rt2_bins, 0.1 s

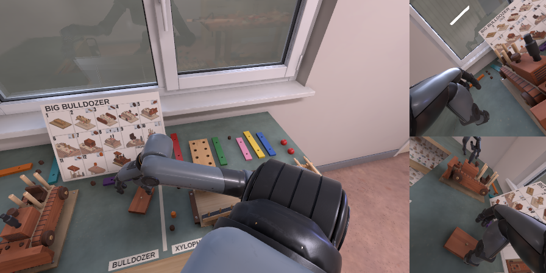R 481 -249 76, 2 0 -100, 91 41 2, 76, tips 16 0 124, 28 93 125, 6 93 125, -13 41 67. L 742 122 127, 24 -24 -94, -68 65 -34, 35, tips 17 -11 123, 27 -81 125, 6 -44 75, -13 -41 67. Base. Head -58 42. Camera 94 -71 637, 40 -63 -67, -85 -53 0

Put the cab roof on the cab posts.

0 128 127 128 128 128 128 53 128 128 128 128 128 128 128 128 128 128 128 128 128 128 128 128 128 128 162 128 128 128 128 128 128 128 128 128 128 128 128 128 128 128 128 128
